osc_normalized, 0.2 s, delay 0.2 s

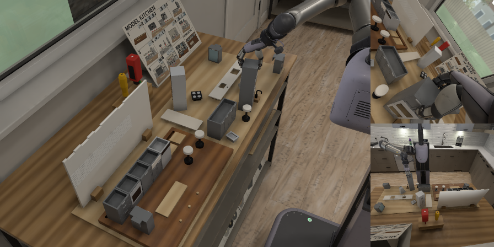R 449 -136 215, 1 0 -100, 97 23 1, 49, tips 13 6 105, 18 67 105, 4 67 106, -10 68 102. Base. Camera 104 942 993, 37 -62 -69, -88 -48 -4

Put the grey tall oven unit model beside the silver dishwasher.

[0.034, -0.035, 0.263, 0.001, 0.006, -0.035, 0.17, 0.000, 0.000, 0.000, 0.000, 0.000, 0.000, 0.000, 0.000, 0.000, 0.000, 0.000, 0.000, 0.000, 0.000, 0.000]
